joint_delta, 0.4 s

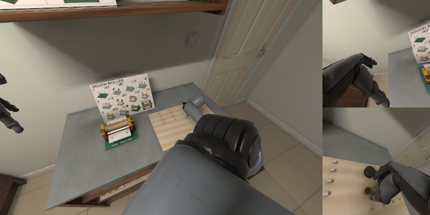R joints -32 26 28 107 11 -62 48, 266 -650 77, 0 0 -100, 40 -91 0, 35, tips 16 21 123, 26 73 125, 6 73 124, -13 40 67. L joints 92 57 -67 92 -107 79 -124, 604 57 431, 0 0 -100, -100 0 0, 96, tips 17 13 122, 29 -106 123, 6 -107 125, -18 -107 121. Torso joints 756. Base. Head -53 47. Camera 98 -64 711, 41 -54 -73, -80 -61 0

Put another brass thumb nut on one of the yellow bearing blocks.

R513487489463477532508499t500500500i500500500r500500500 L500499500500500500500500 B500500500
